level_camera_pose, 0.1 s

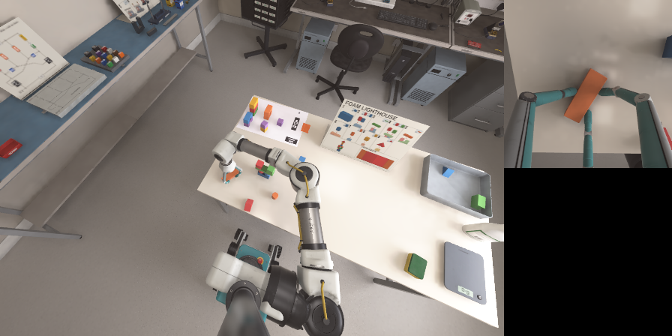R -124 972 390, 1 100 0, 60 0 -80, 46, tips 0 -31 200, 24 15 200, -25 15 199. Camera 987, 0 91 41, 100 0 0
R469743347501600500560500420046t500500500i500500500m500500500

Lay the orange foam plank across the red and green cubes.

R469738347501600500557500418030t500506499i496497499m505497499
